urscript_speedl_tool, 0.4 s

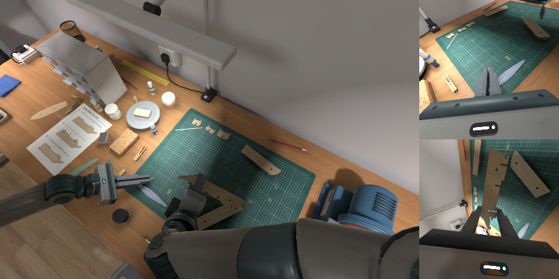R -48 592 153, 11 73 67, -45 64 -62, 47. L -253 736 213, 73 62 28, 36 0 -93, 4. Base. Camera 763, -2 89 46, 100 2 0

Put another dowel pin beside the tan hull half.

speedl(in_tool([0.000, 0.000, 0.000, 0.00, 0.00, 0.00]), a=5) # right
rq_move(181) # right
speedl(in_tool([0.105, -0.132, 0.087, -0.02, -0.13, 0.53]), a=5) # left
rq_move(251) # left
set_base([0.000, 0.000, 0.000])
